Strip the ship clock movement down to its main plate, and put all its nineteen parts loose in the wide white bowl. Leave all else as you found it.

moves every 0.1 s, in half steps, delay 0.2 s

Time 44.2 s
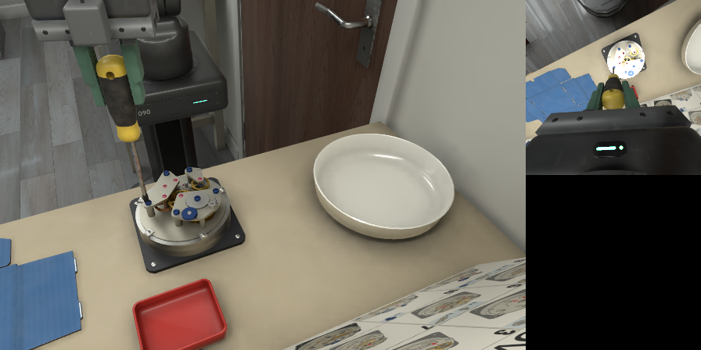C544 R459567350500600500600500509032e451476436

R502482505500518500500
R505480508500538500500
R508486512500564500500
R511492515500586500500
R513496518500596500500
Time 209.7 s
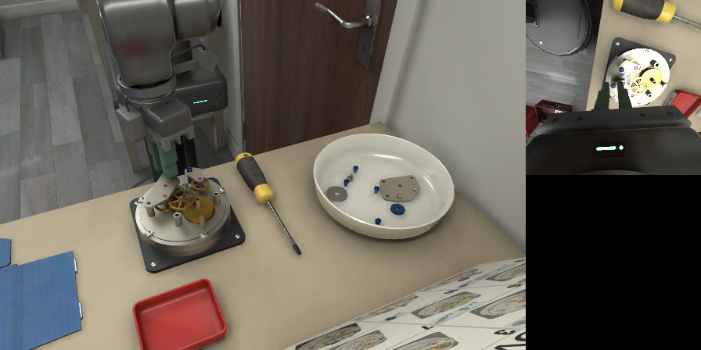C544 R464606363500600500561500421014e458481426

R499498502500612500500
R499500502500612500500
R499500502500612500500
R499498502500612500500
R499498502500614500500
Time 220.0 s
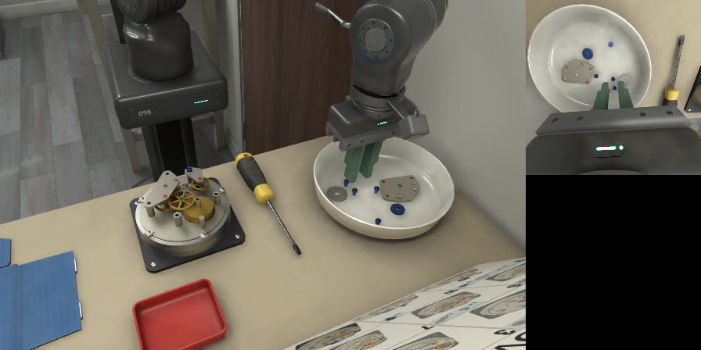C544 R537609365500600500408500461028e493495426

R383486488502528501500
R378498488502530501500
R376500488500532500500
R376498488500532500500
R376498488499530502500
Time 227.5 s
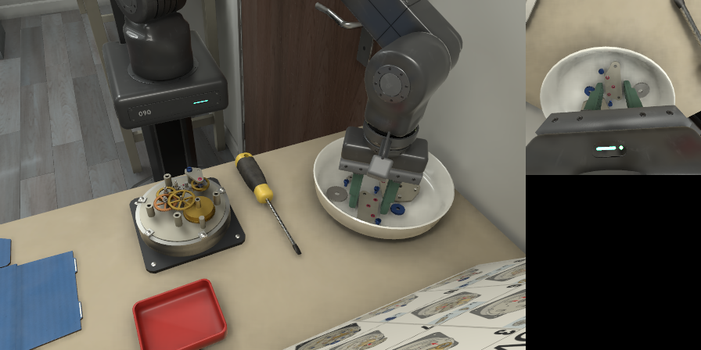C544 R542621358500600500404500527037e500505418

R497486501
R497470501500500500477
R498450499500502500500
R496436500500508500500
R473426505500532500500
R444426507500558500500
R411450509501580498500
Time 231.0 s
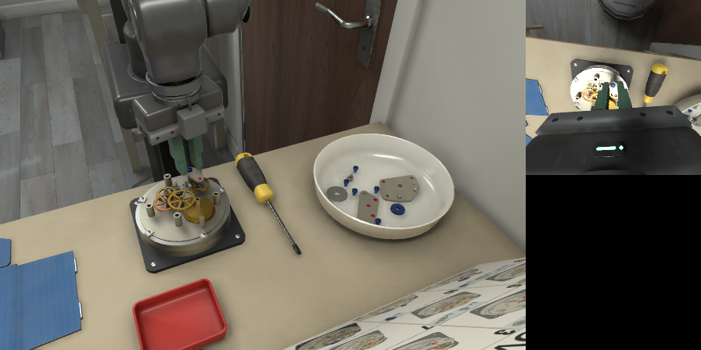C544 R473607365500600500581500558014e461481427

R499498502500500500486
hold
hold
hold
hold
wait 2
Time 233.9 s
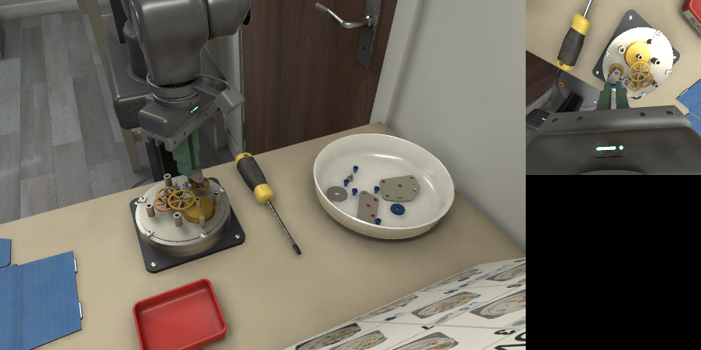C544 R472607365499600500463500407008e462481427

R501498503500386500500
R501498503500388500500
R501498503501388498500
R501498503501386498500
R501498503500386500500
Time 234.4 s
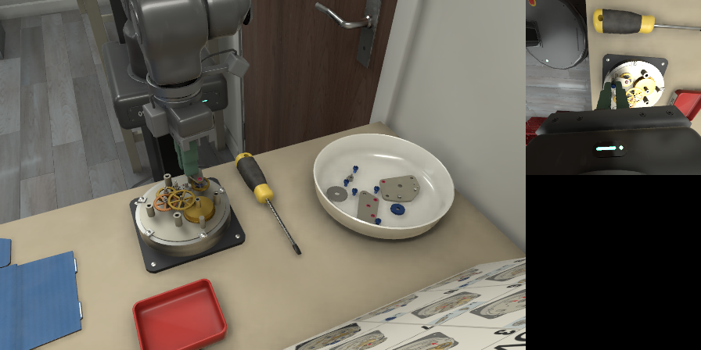C544 R472607365499600500562500422008e462481427

R501498503498388499500
R501498503501396498510
R501498503501434498506
R501498503500476500500
hold
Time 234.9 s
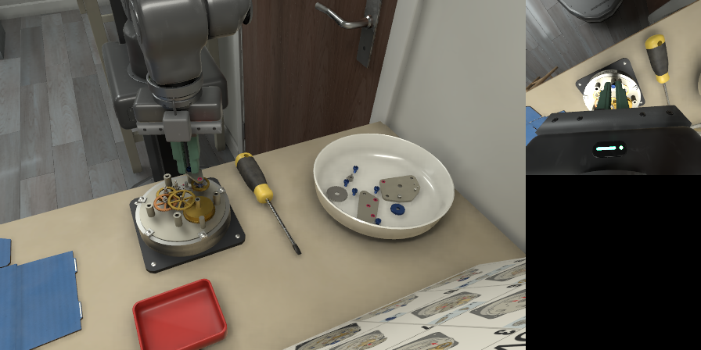C544 R472607365500600500599500513008e462481427

hold
hold
R499498502500508500500
R499496502500548500500
R499496502498590499500
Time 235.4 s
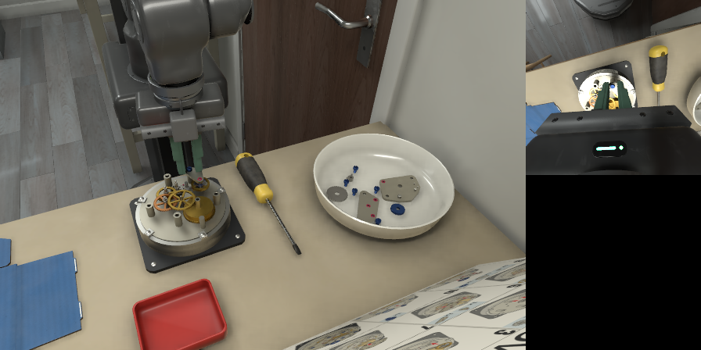C544 R473607365500600500597500524014e462481427

R499496502498608499500
R499498502500612500500
R499498502500612500500
R499500502500612500500
R499498502500612500500
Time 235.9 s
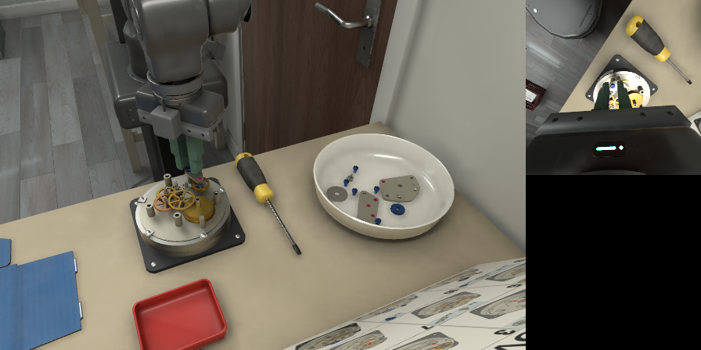C544 R473606365500600500587500450014e461481428

R499498502500614500500
R499498502500614500500
R499500502500612500500
R499500502500612500500
R499498502500612500500
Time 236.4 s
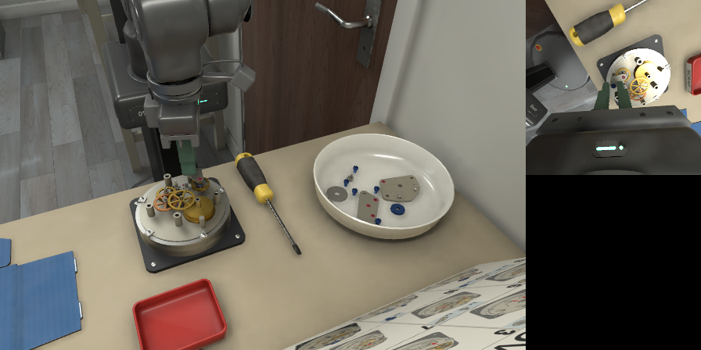C544 R473606365500600500499500400014e461481428

R499498502500612500500
R499498502500612500500
R499500502500614500500
R499500502500614500500
R499498502500612500500
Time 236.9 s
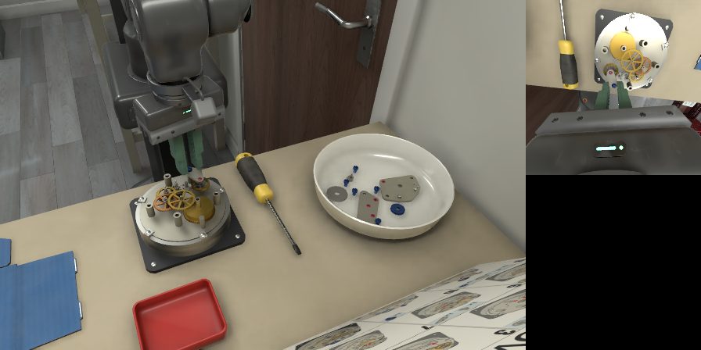C544 R473606365500600500413500451014e461481428

R499498502500612500500
R499498502498612499500
R499500502498612499500
R499498502500612500500
R499498502500614500500
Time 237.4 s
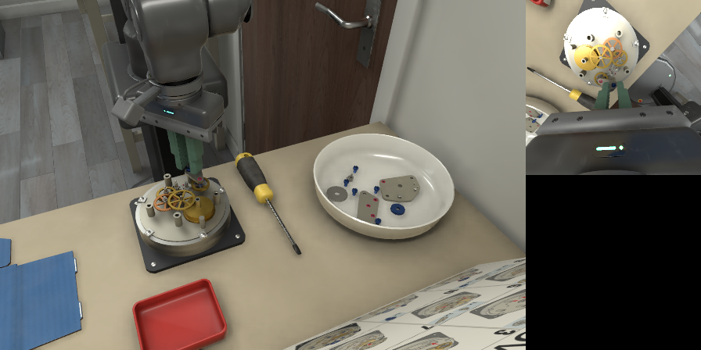C544 R473607365500600500414500552014e461481428

R499498502500614500500
R499500502500612500500
R499502502500612500500
R499504502500604500486
R499502502500566500500
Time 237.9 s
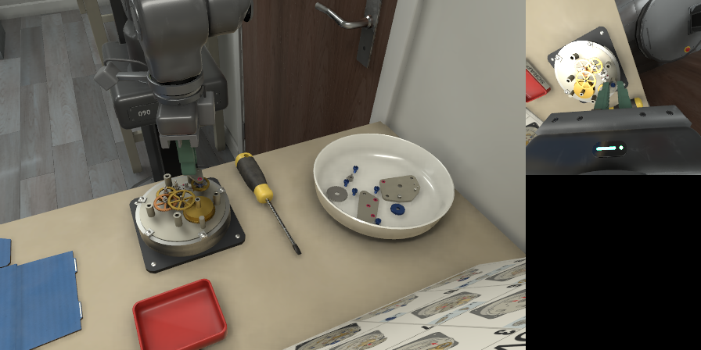C544 R473606365500600500503500600014e461481428

R499500502498524499500
R499498502
hold
hold
hold
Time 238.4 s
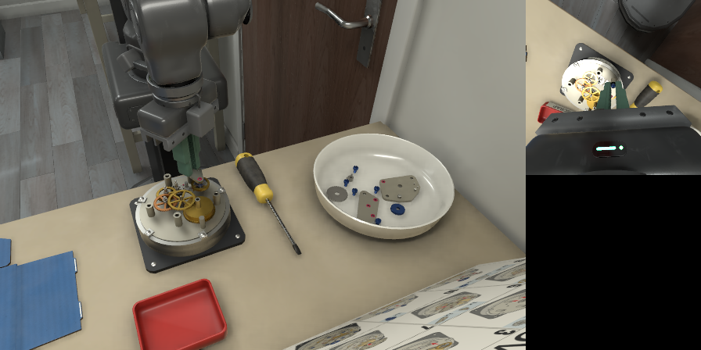C544 R473607365500600500551500586008e462481427

hold
R499498504502454501500
R499498504502406501500
R499498504500388500500
R499498502500388500500
R499498502500388500500
R499498502500386500500
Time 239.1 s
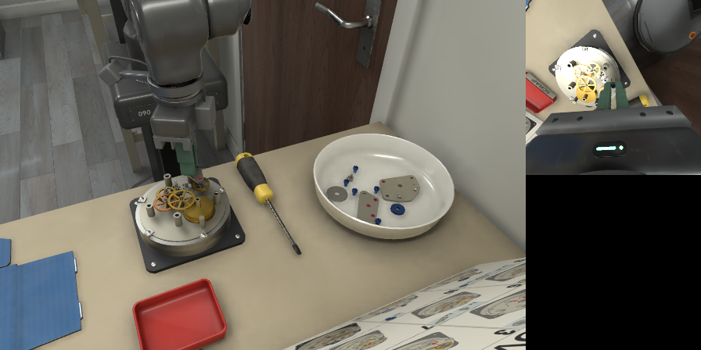C544 R473607365500600500498500600008e462481427

R499498502500386500500
R499498502500388500500
R499498502500388500500
R500498500500388500500
R500498500500388500500
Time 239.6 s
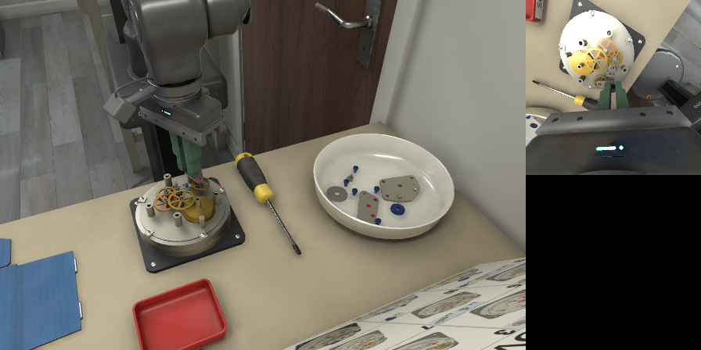C544 R472607365500600500412500548008e462481427

R502498501500386500500
R502498501498386499500
R502498501498388499500
R502498501500388500500
R502498501500388500500
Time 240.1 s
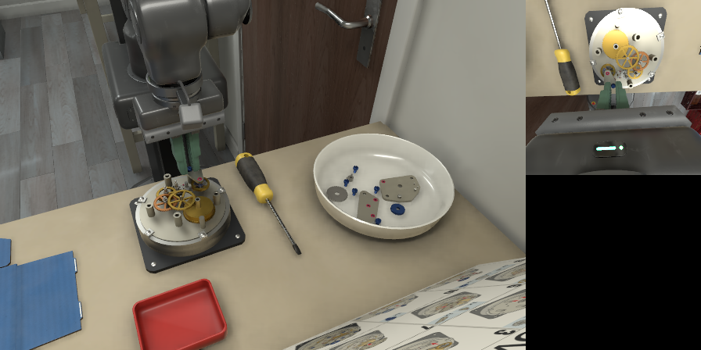C544 R472607365500600500415500447008e462481427

R502498501500388500500
R502498501499386497500
R503498503501386498500
R503498503500388500500
R503498503500388500500
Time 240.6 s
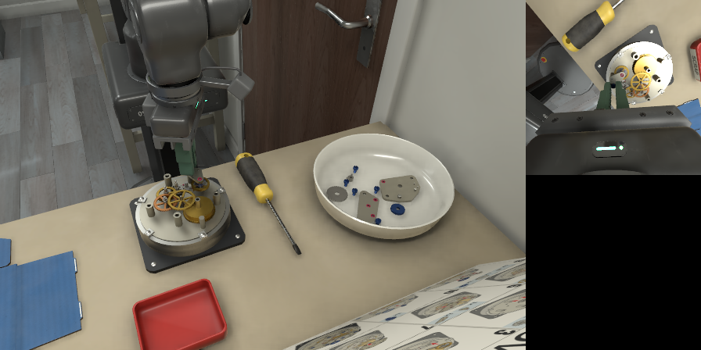C544 R472607365500600500504500400008e461481427

R503498503501388498500
R503498503501386498500
R503498503501386498500
R503498503501388498500
R500498504501396498510
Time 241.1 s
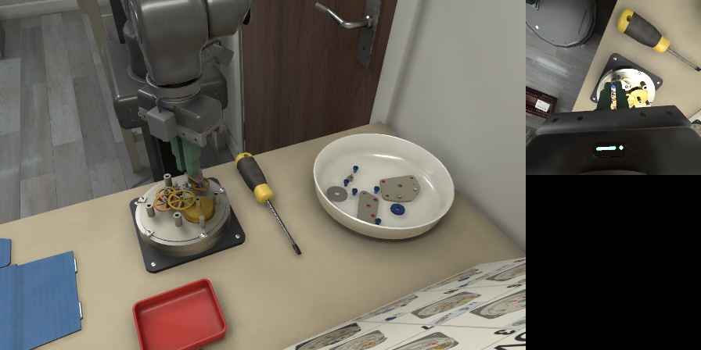C544 R472607365499600500589501454008e462481427

R500498504498434499506
R500498504498476499500
hold
hold
hold
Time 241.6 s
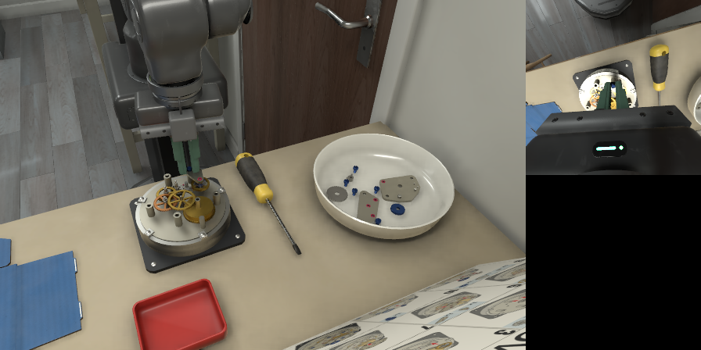C544 R472607365500600499597501524011e462481428

R499500502500508500500
R499498502500546500500
R499494502500588500500
R499494502500608500500
R499498502500612500500
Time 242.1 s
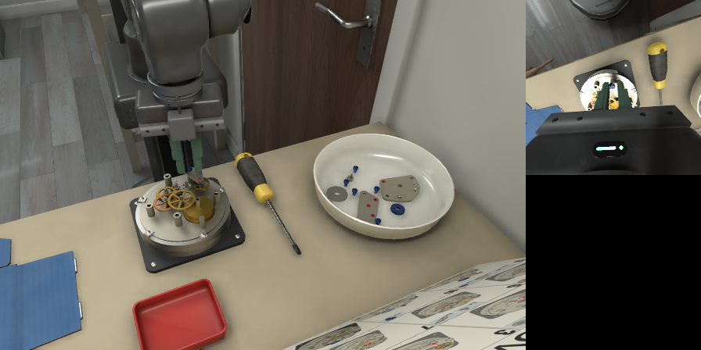C544 R473607365500600500599500510014e462481428

R499500502500612500500
R499498502500612500500
R499498502500612500500
R499498502500612500500
R499500502500612500500
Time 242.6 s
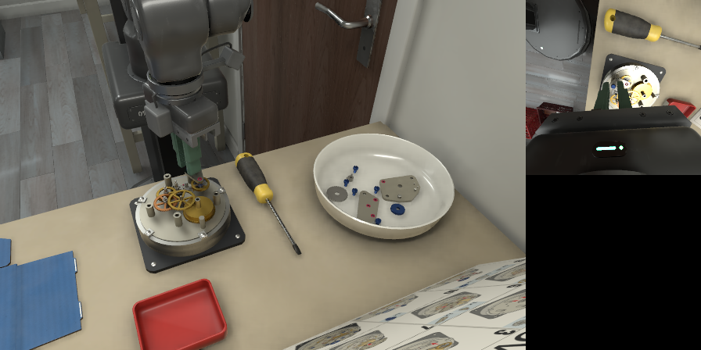C544 R473606365500600500560500420014e461481428

R499500502500612500500
R499498502500612500500
R499498502500612500500
R499498502498612499500
R499500502500612500500
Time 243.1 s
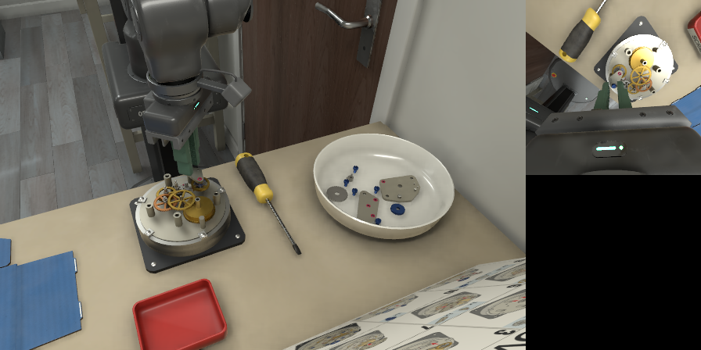C544 R473606365500600500460500408014e461481428

R499498502500612500500
R500500500500612500500
R499498502500612500500
R499498502500612500500
R499498502500612500500
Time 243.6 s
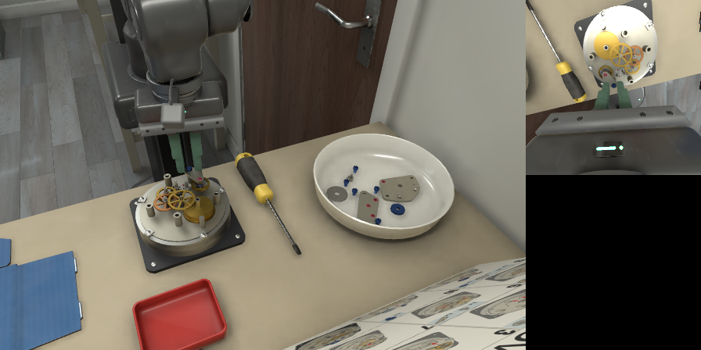C544 R473606365500600500401500489014e461481428

R499500502500612500500
R499500502500612500500
R499498502498612499500
R499498502498612499500
R499498502500612500500
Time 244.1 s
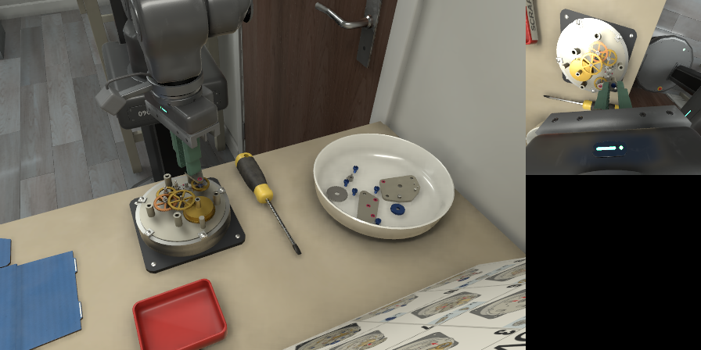C544 R473606365500600500441499581014e461481428

R499502502500612500500
R499504502500604500486
R499502502500566500500
R499500502500524500500
hold
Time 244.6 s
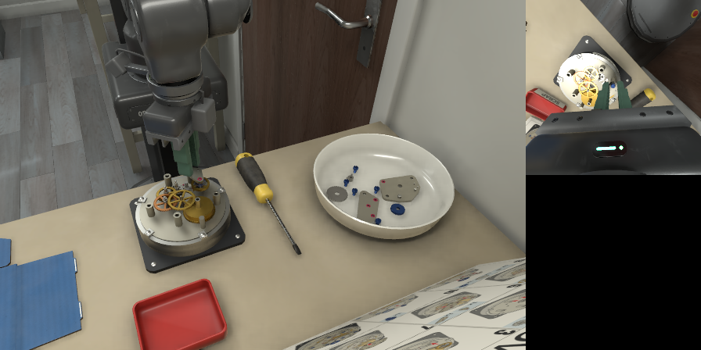C544 R473607365500600500538500592014e462481427

hold
hold
hold
hold
R499498502500454500500
R499498502500408500500
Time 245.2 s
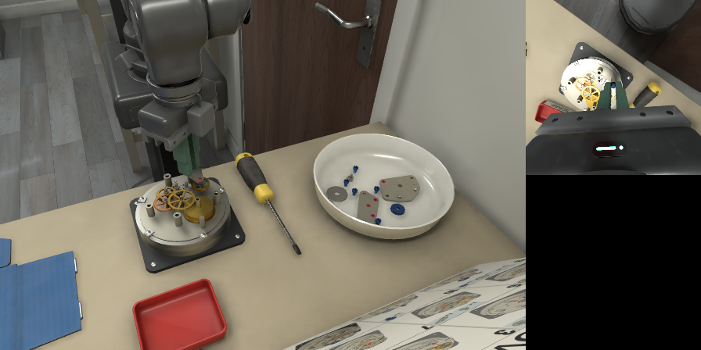C544 R473607365500600500548500588008e462481427

R501498503500390500500
R499498502500388500500
R499498502500388500500
R499498502500388500500
R499498502500388500500
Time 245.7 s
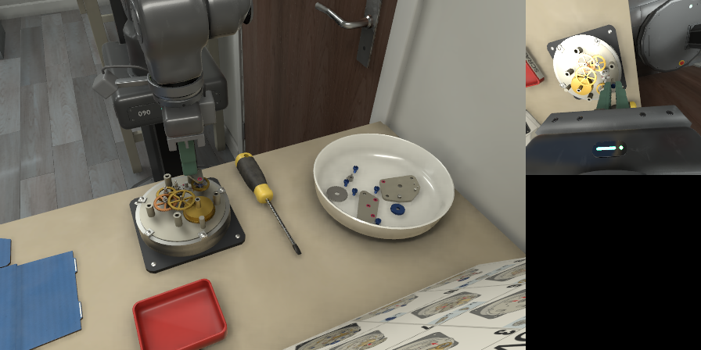C544 R473607365500600500465500594008e462481427

R499498502500388500500
R499498502500388500500
R501498503500388500500
R502498501500388500500
R502498501500388500500
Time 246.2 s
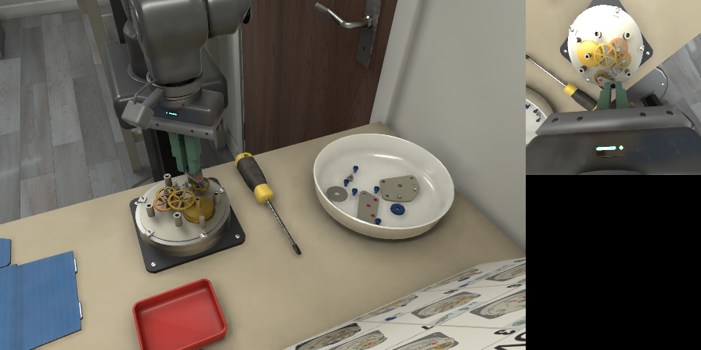C544 R472607365500600500401500516008e462481428

R502498501500388500500
R502498501500388500500
R502498501500388500500
R502498501501388498500
R501498503501388498500
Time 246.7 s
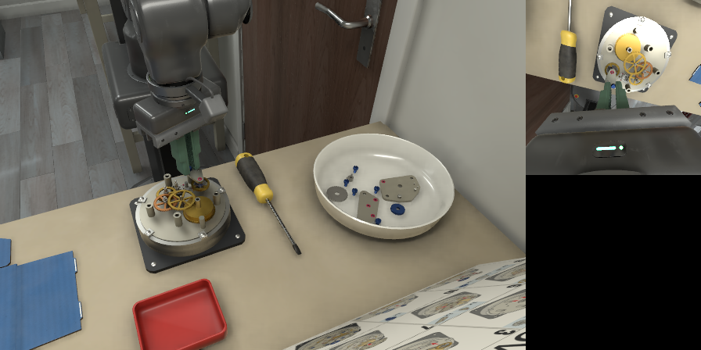C544 R472607365499600500437500423008e462481427

R501498503500388500500
R501498503498388499500
R503498503500388500500
R503498503500388500500
R503498503501386498500
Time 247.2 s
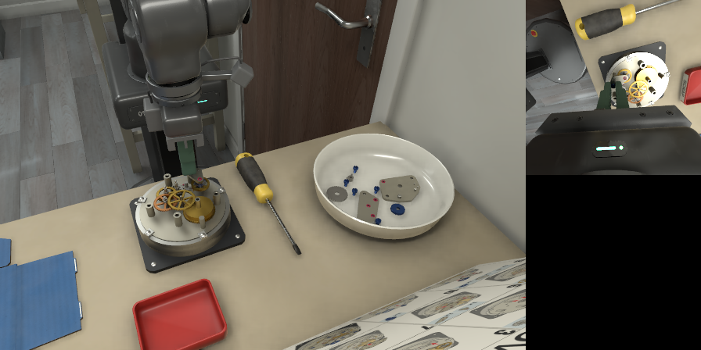C544 R472607365500600500535500406008e461481427

R503498503501388498500
R501498503500388500500
R501498503500388500500
R501498503501396498500
R501494503501434498500
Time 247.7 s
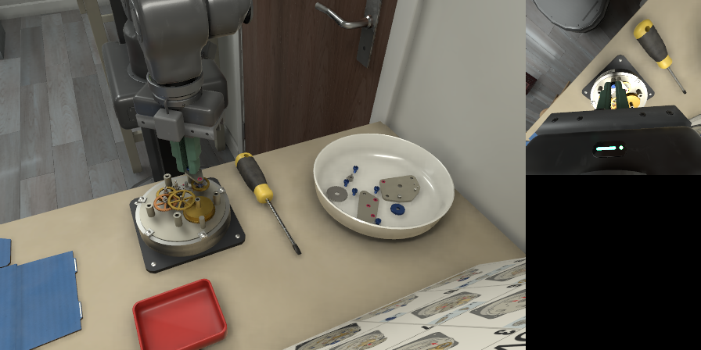C544 R472607365499600500599501484008e462481427

R501492503
R500492504500496500500
hold
hold
hold
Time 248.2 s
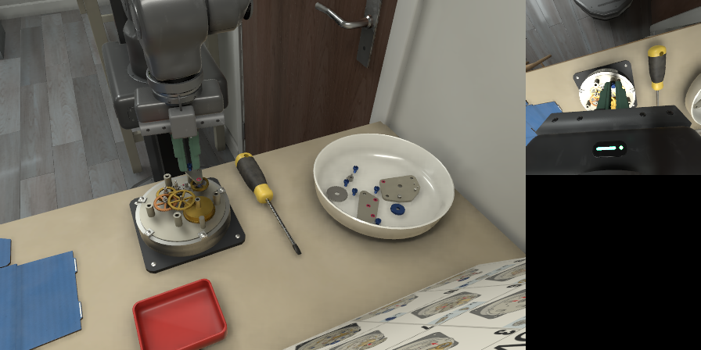C544 R473606365500600500597500524008e461480428

R500490500
R504478500
R524468498500498500500
R548466497500496500500
R579474494500496500500
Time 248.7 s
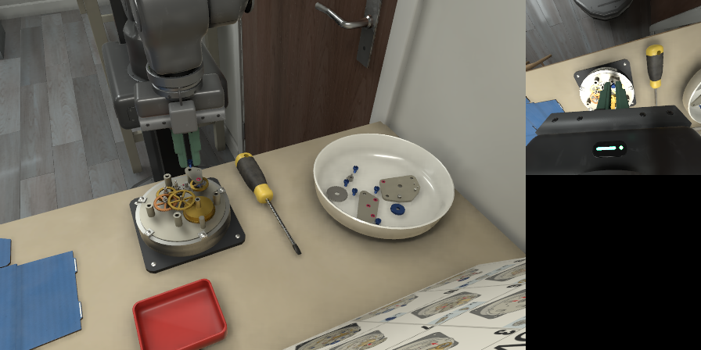C544 R474603365500600500597500524008e461480429

R605488488500494500500
R623496486500492500500
R629500487501492498500
R631500487499492497500
R632498486499492497500
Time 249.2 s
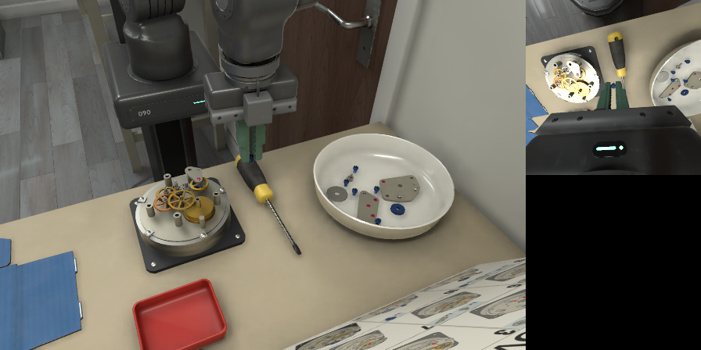C544 R500598362499600500595501530008e470482429

R632498486499494497500
R629502487500494500500
R623516486500492500500
R611534489501492498500
R571558493
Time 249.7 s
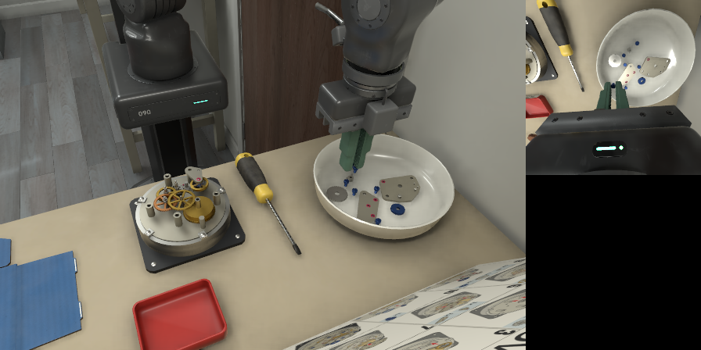C544 R535599358499600500593501536008e489493425

R529572498499498497500
R503562499
R496544500
R496530500
R497520501
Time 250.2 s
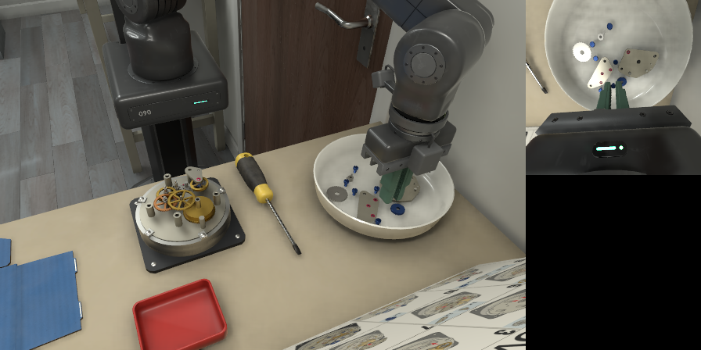C544 R549614356500600500592500539008e502505419

hold
hold
R496498500
hold
hold
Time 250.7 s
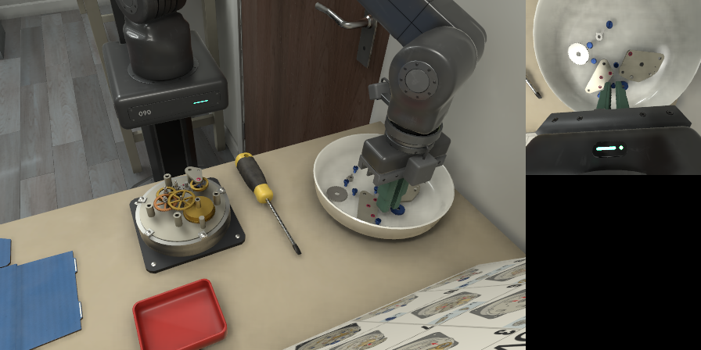C544 R549618356500600500592500539008e503507418

hold
hold
R496498500
hold
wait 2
R497498501500500500510
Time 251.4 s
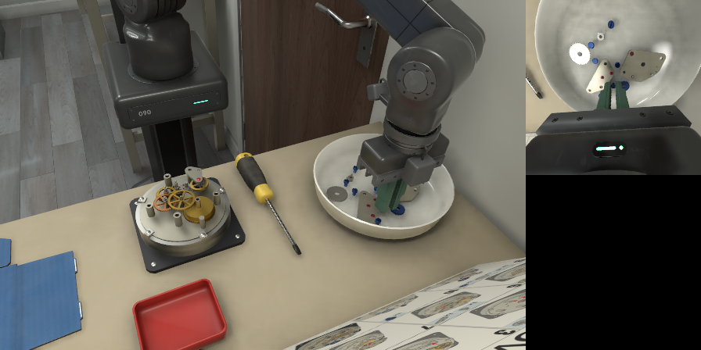C544 R548618356500600500592500539008e503507418

R497498501500500500506
hold
hold
hold
hold
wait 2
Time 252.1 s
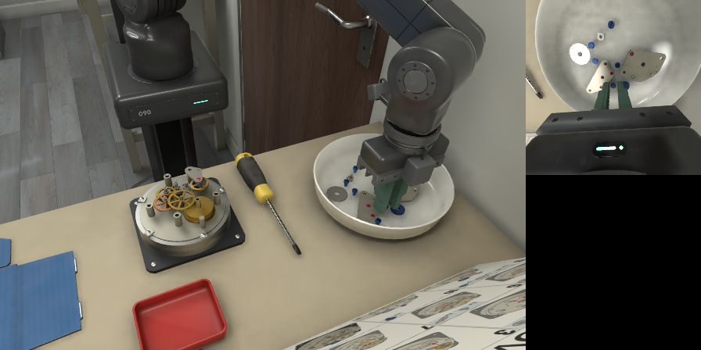C544 R548618356500600500592500539014e503507418

R499484502
R497466501500500500516
R496444500500502500500
R487432501500510500500
R462434505500534500500
R435446508500560500500
R415468509500584500500
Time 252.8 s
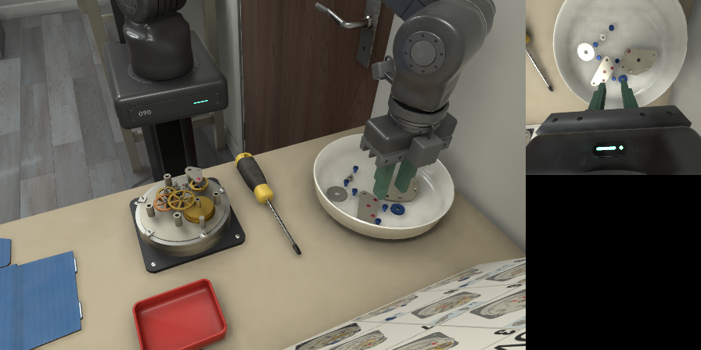C544 R547608356500600500593500536030e499502420

R406488511500600500500
R403496513500606500500
R404498511500608500500
R402498510500608500500
R401498512502608501500
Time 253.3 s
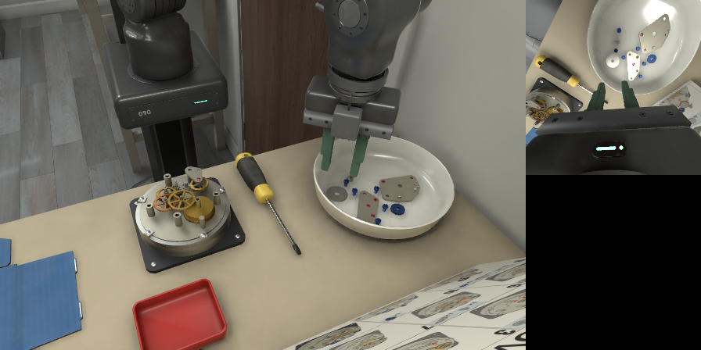C544 R526601359500600500591500459030e485491425

R403498513501608503500
R404500511499608502500
R404498511500606500500
R404498511500606500500
R408502512501602503500
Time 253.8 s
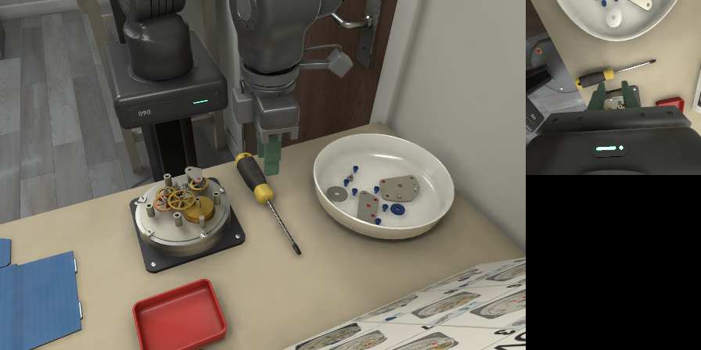C544 R500601361500600500514500401030e472484428

R415506511501590503500
R437512508500562500500
R459516506500534500500
R481512504
hold
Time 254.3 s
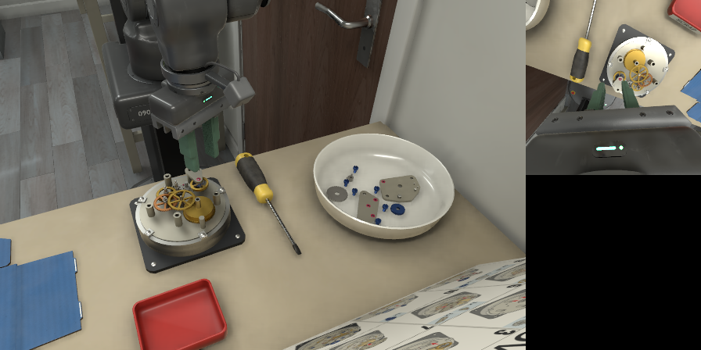C544 R477602364500600500435500424030e462480429

hold
hold
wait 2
R501500503
hold
hold
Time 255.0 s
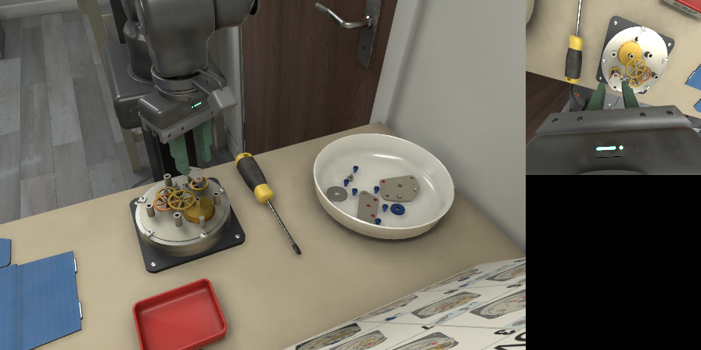C544 R475604364500600500431500427030e462480428

hold
R499506502
R499516502
R499518502
R499512502
R499510502498502499500
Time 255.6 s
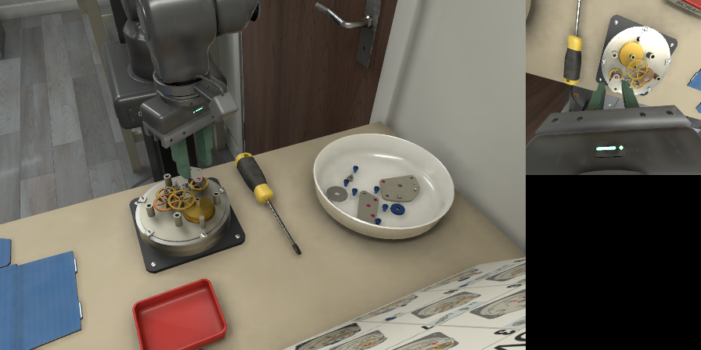C544 R475606364500600500431500427030e462481427

R499510502
R499504502500500500500
hold
hold
R499500502500500500470
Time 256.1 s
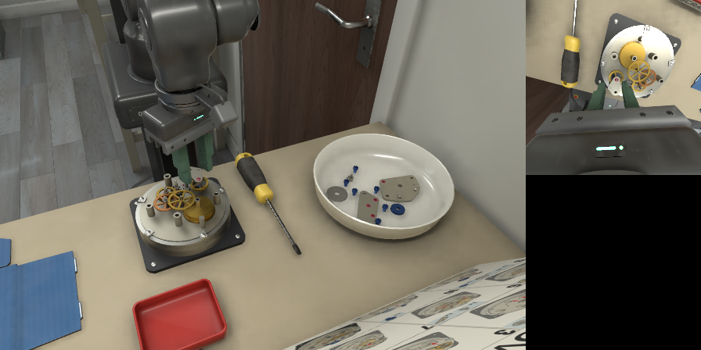C544 R475609364500600500431500428030e463482426

hold
hold
hold
R499498502
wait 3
R499488502
R503476503
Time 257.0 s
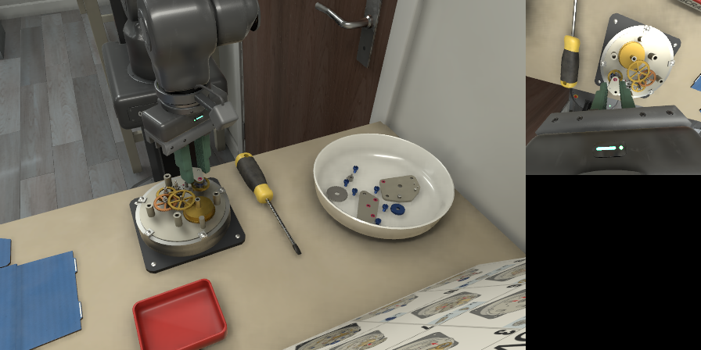C544 R475609364500600500431500428021e463482425

R519466505
R540464507
R570474512
R597486515
R615494518
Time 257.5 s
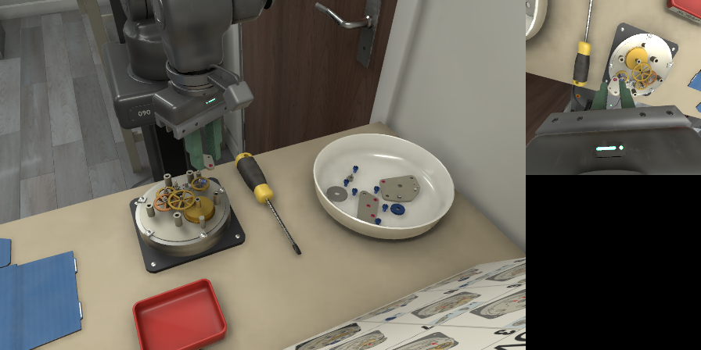C544 R481602365500600500431500428021e463480430

R623498519
R626498518
R626500518
R626498518
R625502519
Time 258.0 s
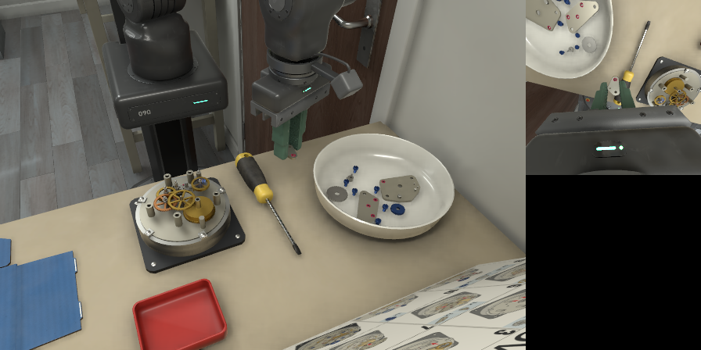C544 R513601369499600500431500428021e476483432

R615520518
R599542514
R559562507
R522570504
R499558502
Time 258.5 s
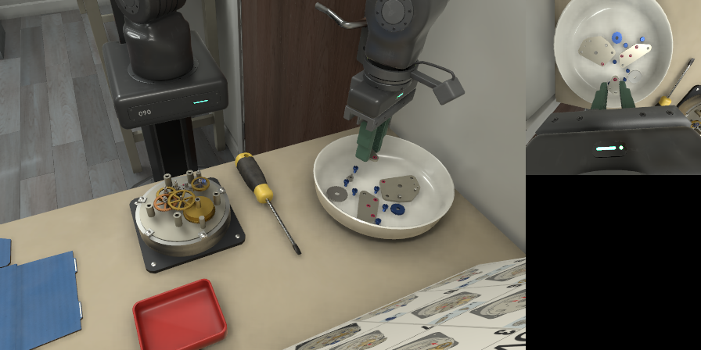C544 R544607373499600500431500428021e494493431

R496540500
R497526501
R497518501
hold
hold
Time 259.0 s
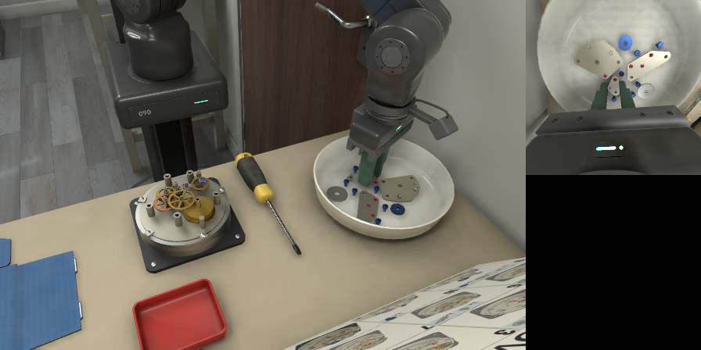C544 R545620373500600500431500428021e501499427

hold
hold
hold
R496498499
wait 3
R497498501500500500510
